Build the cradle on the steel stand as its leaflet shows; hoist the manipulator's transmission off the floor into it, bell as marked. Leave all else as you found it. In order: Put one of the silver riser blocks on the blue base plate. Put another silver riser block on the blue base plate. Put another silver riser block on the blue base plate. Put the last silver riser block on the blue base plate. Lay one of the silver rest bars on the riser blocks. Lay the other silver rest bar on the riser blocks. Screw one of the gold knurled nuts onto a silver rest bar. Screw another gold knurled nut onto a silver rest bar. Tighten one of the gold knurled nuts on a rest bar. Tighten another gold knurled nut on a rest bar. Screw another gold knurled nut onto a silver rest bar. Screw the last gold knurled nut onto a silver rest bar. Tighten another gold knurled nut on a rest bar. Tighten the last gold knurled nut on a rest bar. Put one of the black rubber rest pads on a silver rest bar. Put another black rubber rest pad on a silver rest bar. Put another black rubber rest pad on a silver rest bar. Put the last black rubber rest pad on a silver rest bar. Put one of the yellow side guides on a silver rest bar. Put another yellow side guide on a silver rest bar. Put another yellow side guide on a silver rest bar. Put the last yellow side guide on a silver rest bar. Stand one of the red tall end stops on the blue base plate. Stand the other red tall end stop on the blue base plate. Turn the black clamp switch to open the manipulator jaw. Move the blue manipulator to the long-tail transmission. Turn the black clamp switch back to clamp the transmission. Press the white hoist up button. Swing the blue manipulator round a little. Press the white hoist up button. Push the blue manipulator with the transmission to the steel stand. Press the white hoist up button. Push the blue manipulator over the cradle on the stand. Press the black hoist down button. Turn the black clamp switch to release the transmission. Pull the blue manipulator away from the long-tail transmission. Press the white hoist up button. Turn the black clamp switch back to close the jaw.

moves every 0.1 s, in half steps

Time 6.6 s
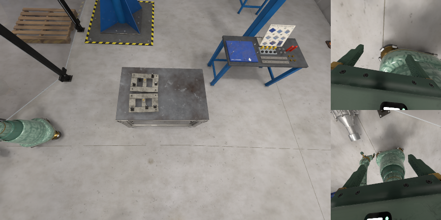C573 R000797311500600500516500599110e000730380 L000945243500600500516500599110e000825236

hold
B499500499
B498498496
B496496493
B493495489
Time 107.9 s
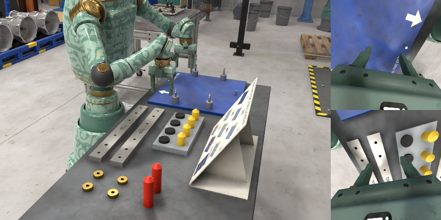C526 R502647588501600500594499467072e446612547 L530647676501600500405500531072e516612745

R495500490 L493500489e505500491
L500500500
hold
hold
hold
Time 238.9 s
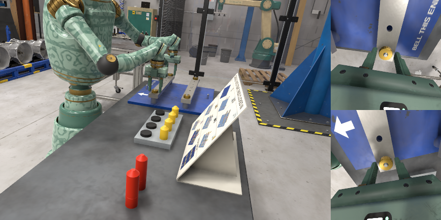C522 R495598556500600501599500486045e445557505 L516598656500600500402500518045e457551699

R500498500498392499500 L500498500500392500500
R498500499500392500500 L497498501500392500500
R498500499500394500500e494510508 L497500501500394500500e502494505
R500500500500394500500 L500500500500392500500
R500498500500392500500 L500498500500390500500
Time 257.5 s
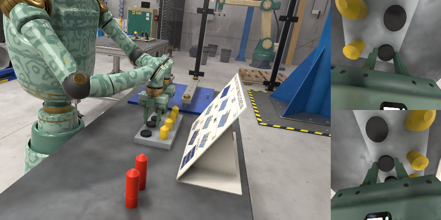C522 R497607478501600500598500478041e437560437 L504607515500600500402500521040e469560579

R497392501 L499392502
R496394507 L504394506
R493402530 L519406521
R488416554 L538418540
R480450579 L557448560
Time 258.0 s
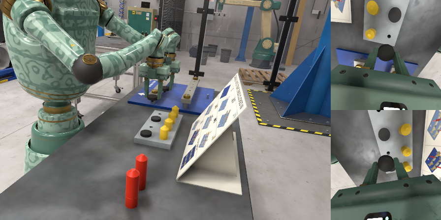C522 R495580485501600500598499478041e448545433 L508580520501600500402501521040e479545584

R474480599e533484555 L569480571e503488533
R473496605e525498569 L575496577e495504527
R473502605e521500574 L575504577
R471502604e517500576 L575506577
R473502596e511500575 L569504571
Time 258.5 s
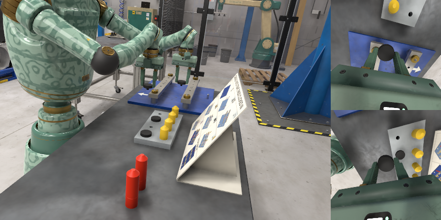C522 R488578513500600500598500478041e455542452 L529579541499600500402499521040e480543590

R483502559 L542502544
R493500519 L513500514
hold
hold
hold
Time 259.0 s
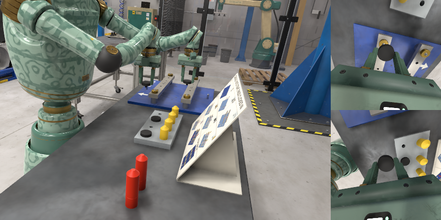C522 R486579521500600500598500478041e456542457 L534579546500600500402500521040e480543591

hold
hold
L499498497
hold
hold
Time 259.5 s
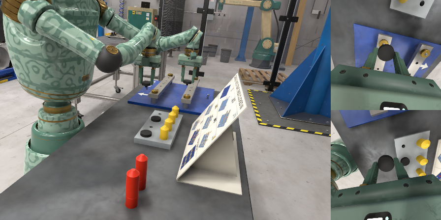C522 R486579521500600500598500478041e456542457 L534579546500600500402500521040e480543590

hold
B500502500
B500508500
B501518500
R500500504 B501528500
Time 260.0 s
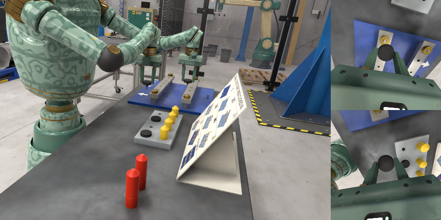C522 R487579526500600501598500478041e457542461 L536579551500600500402500521040e481542594

L500500504 B501536499
B501543499
B501549499
B501553499
B501555500
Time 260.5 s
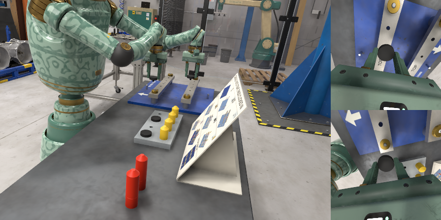C522 R493579552500600500598500478041e462542485 L542579577500600500402500521040e487543618

B502555500
B502555499
B501552499
B501547500
B501541500
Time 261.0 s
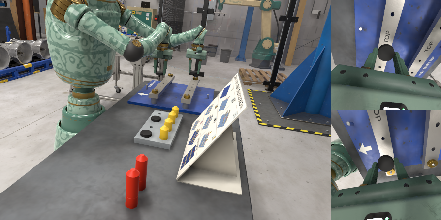C522 R500579579500600500598500478041e469542514 L549579605500600500402500521040e494543647

B501534499
B501526500
B500517500
hold
hold
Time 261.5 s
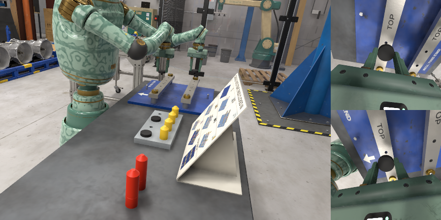C522 R502579589500600500598500478041e472542525 L551579614500600500402500521040e497543658

hold
hold
hold
hold
hold
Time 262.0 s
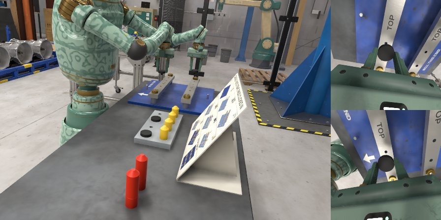C522 R502579588500600500598500478041e472542525 L551579614500600500402500521040e497543658

R499532502 L499532506
R501566503 L499564511
R501570503 L498570508
R500556500 L498554504
R498532499e483526507 L497530501
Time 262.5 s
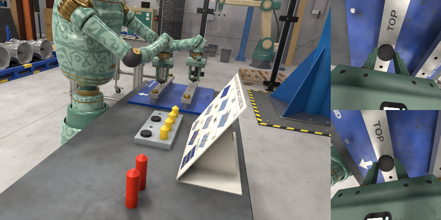C522 R502594589500600500598500478041e466551528 L551593615500600500402500521040e493549657

hold
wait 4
L499500502
hold
hold
hold
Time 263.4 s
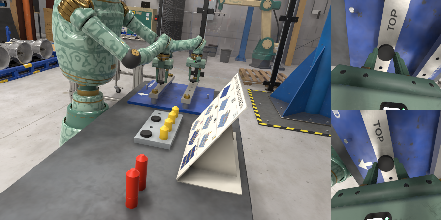C522 R502594589500600500598500478041e465553528 L551594615500600500402500521040e493549658

R501502503 L499500502
R501504503 L499502502
R499508502 L500508500
R499512502 L500512500
R499512502 L500512500
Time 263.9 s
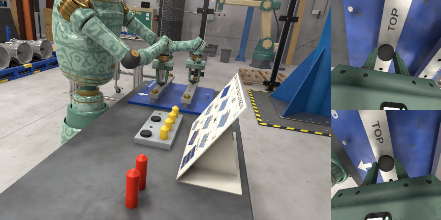C522 R503596589500600500598500478041e465554529 L551596615500600500402500521040e492550657

R499512502 L500512500
hold
R498512499 L499506502
hold
hold
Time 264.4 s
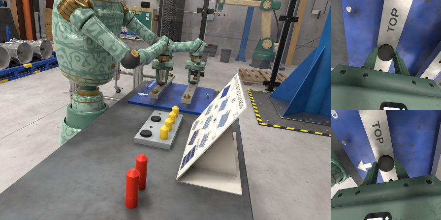C522 R503596589501600500598499478041e464554529 L551597615500600500402500521040e492551657

R500498500
R499486502 L502500501500500500500
R499482502
L499498502
hold
R500498500
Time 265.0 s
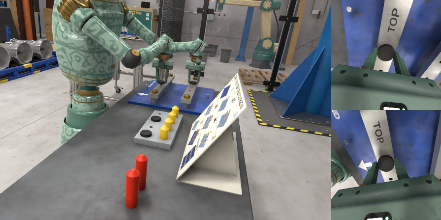C522 R503594589500600500598500478041e465553529 L551598615500600499402500521042e492551657

hold
hold
hold
R499498502
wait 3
R500500500
R498502499
R498506499
R498512499
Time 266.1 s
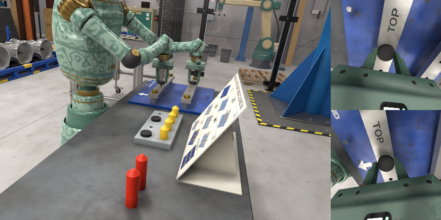C522 R503595589500600500598500478041e465553529 L551598615500600499402500521042e492551657

R500514500
R500512500
R500508500
hold
hold
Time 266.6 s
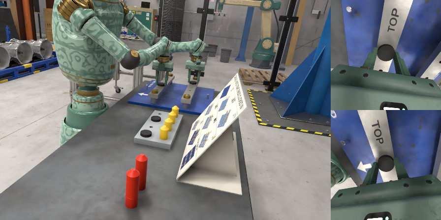C522 R503597589500600500598500478041e464554529 L551597615500600499402500521042e492551657

hold
R500508500 L499506502
R500516500 L499514502
R500518500 L499520502
R500522500 L499520502
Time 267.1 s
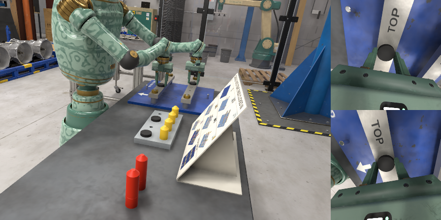C522 R502599589501600500598499478042e464555529 L551599615501600500402501521042e491551657

R500524500 L499522502
R502520501 L499518502
R502508501 L498504504
R502494501 L498492504
R502492501 L498488504
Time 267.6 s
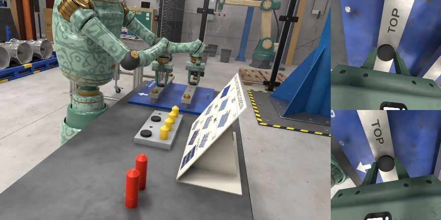C522 R502599589500600500598500478043e464555529 L551599615501600500402501521042e492551657

hold
hold
R502492501500500500516 L498488504500500500516
hold
hold
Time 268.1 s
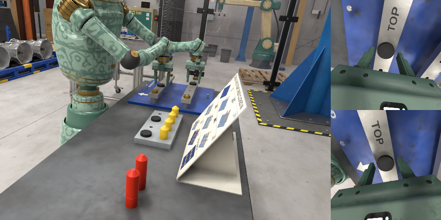C522 R503598589501600500598499478059e464554529 L551597616501600500402501521058e492551658

hold
R501474498e506492501 L499478497
R499430497 L497432496
R503422477 L482420482
R510448440 L458446456
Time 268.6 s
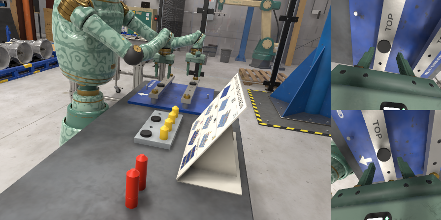C522 R504585585501600500598499478059e468549526 L548585613501600499402501521058e494547659

R517476410 L439474431
R521496398e485502429 L430496421e498510474
R522502396e477508434 L428504421e496512469
R520506396e475506435 L426506421e498510465
R519506397e474506442 L427506422e498508461
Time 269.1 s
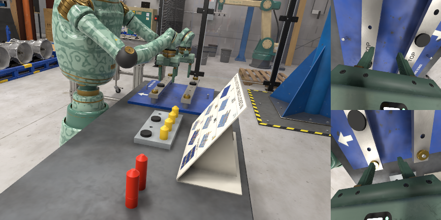C522 R509584557500600501598500478059e464548506 L529584591501600500402501521058e493549653

R521506398e473504448 L428506421e498506456
R516504421e479502462 L442502439e497502462
R508500463498500499500 L472500472
R501500494
hold
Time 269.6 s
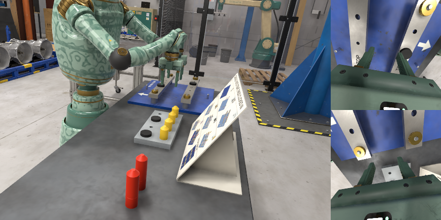C522 R512585544501600500598499478059e459549498 L520585581501600500402501521058e493550646

hold
B500498500
B500492500
B500484500
B499475500
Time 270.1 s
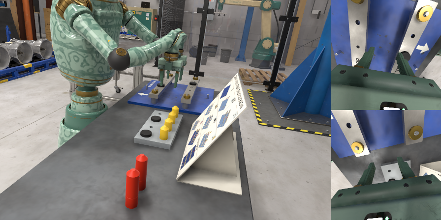C522 R511585539501600500598499478059e458549494 L519585577501600499402501521058e492550642

B499466500
B500459501
B499453501
B499448500
B499445500
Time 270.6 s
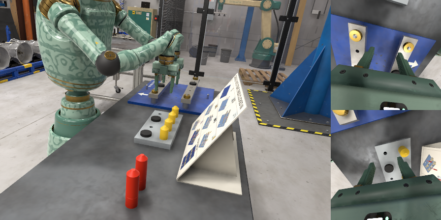C522 R505585515501600500598499478059e453549471 L513585552501600500402501521058e486550619

B499441501
B499439501
B499440500
B499443500
B499445500
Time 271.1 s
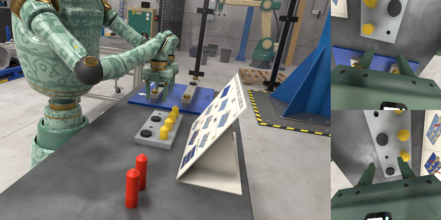C522 R498585483501600500598499478059e446549440 L505585520501600500402501521058e479550588

B499448500
B499454501
B499461501
R500498504 B499468500
B500476500
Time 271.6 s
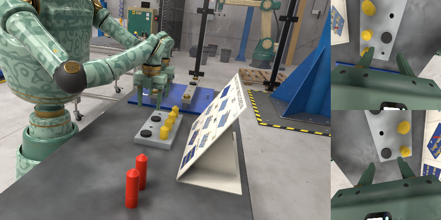C522 R493585461501600500598499479059e440549416 L500585498501600500402501521058e473550564

B500485500
B500494500
hold
hold
hold
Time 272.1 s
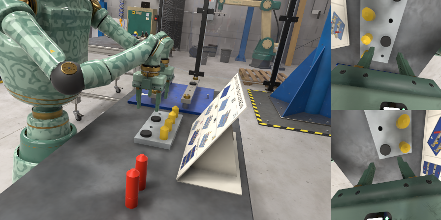C522 R493585459501600500598499479059e440549412 L500585496501600500402501521058e472550560

R499536502 L499536502
R498570504 L500572504
R497580505 L500582504
R498578504 L499576502
R499568502 L497568501
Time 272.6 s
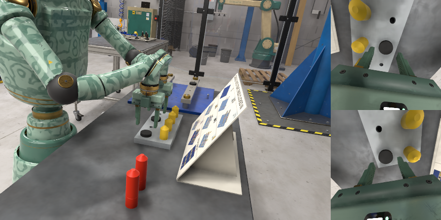C522 R492604459500600500598500479059e434558417 L500604497500600500402500521058e465559559

R499554502e481526519 L499556502
R499538502 L499538502
R499520502 L499520502
R499508502 L498508499
R498502499 L500502500
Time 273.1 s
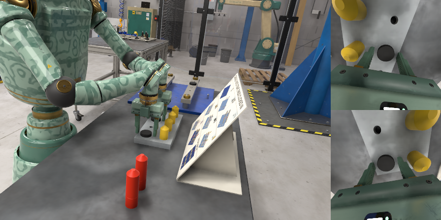C522 R493611460500600500598500479059e432562421 L500611497501600500402501521058e462562559

hold
R500498500500500500460 L500500500500500500460
R500498500500500500460 L500498500500500500460
R499500502500500500460 L500498500500500500460
R499500502500500500490 L497498501500500500490
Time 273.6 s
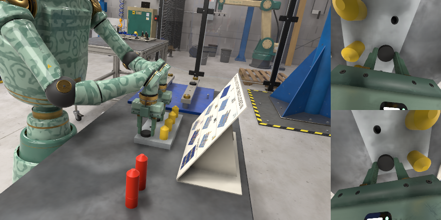C522 R493611460500600500598499479041e432562420 L500611497500600500402501521040e462562559

R499492502500500500490 L497492501500500500490
R498460499500500500490 L500458500500500500490
R498424499 L500422500
R500408500 L497406501e530468502
R503408499 L496404503e536460505
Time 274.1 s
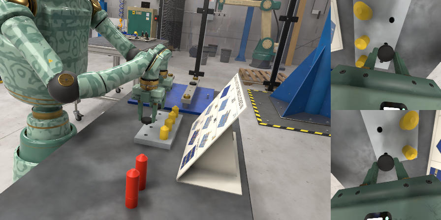C522 R493594460501600500598499479041e435557417 L500594497501600499402501521040e466557560

R512410499 L492408512e548440525
R524416497 L482418527e549430545
R550436494 L466444550
R573462494 L456472563
R586484495 L471490544
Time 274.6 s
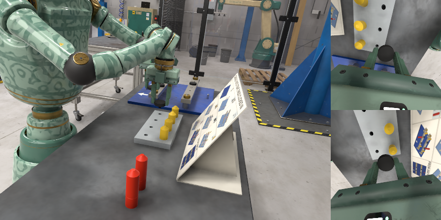C522 R506578459499600500598501479041e446543418 L493579508502600499402502521040e475545574

R584500494
R550504494
hold
R500500500
L497498501
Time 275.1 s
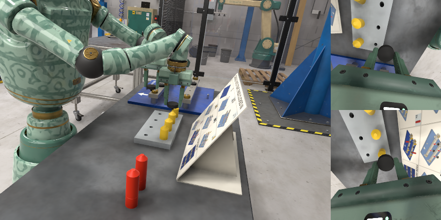C522 R515578458500600500598500479041e451540427 L492579508500600500402500521040e475544576

R500500500
B501505502
B502515506
B503525511
B505535515
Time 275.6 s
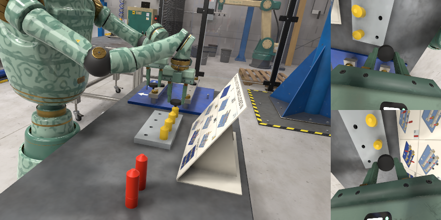C522 R519579469500600500598500481041e455540434 L495579519500600500402500519040e476544584

B506543518
B507550521
B508556523
B508561525
B508564527
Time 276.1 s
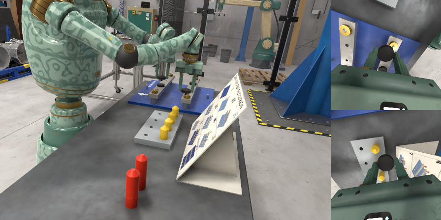C522 R531579511500600500599500490041e470540469 L503579559500600500400500510040e478544620

B508565527
B508565527
B508560526
B508557524
B507551521
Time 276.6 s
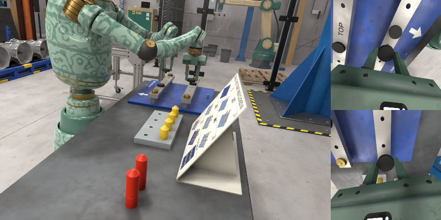C522 R541579559500600500600500500041e484540512 L508579604500600500400500500040e477544663

B506544518
B505535515
B503525510
B502515506
hold
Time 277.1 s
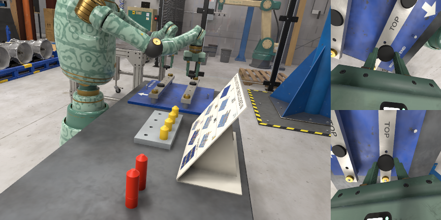C522 R543578580500600500600500504041e489540534 L508579623500600500400500496040e475544684

hold
hold
hold
hold
hold
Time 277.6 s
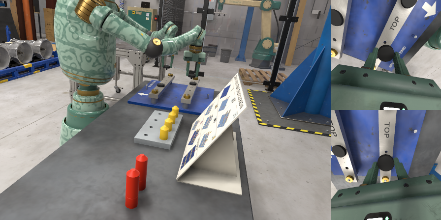C522 R543579580500600500600500504041e489540534 L508579623500600500400500496040e475544684

hold
R500532500 L502532501
R503564499 L504566502
R503568499 L504570502
R500554500 L502556501e470546484
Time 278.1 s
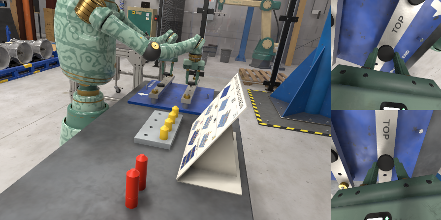C522 R544591579500600500600500504041e487544535 L509591623500600500400500496040e470552682

R498530499 L500530500
hold
L498500499
hold
hold
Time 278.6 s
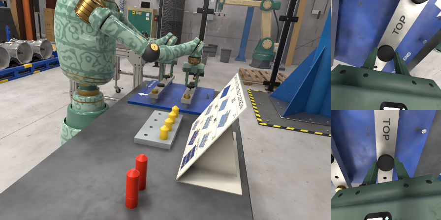C522 R544593579500600500600500504042e486545535 L509594623501600500400501496042e468556680

R499502502 L497502501
R499504502502500501500 L497504501
R499508502 L500508500
R497512501 L500512500
R497514501 L498514499
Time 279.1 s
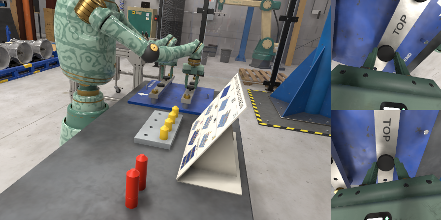C522 R544596580500600501600500504043e486546536 L509597623500600500400500496042e467557680

R500512500 L498512499
R500506500
hold
hold
R498506499 L499508502
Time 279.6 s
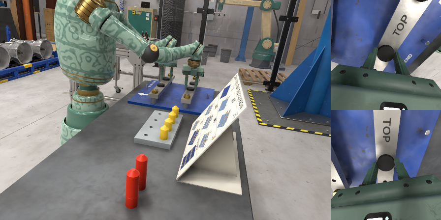C522 R544597580500600501600500504043e486546536 L509598623501600500400501496042e466558680

R498516499 L500516500
R500518500 L498516499
R500522500 L498522499
R500524500 L498524499
R498520499 L498520499
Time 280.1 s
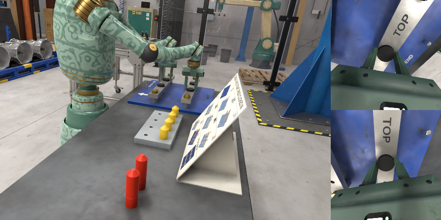C522 R544599580501600501600499504043e485546537 L509599623501600500400501496042e465559679

R498508499 L498508499
R498494499 L498494499
R498492499 L498492499
hold
hold
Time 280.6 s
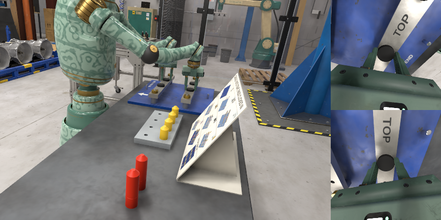C522 R544599580500600501600500504043e485547536 L509599623501600500400501496042e465559680

R498492499500500500516 L498492499499500502516
hold
R498496499 L497494501
hold
R499478502 L500480500e507492499
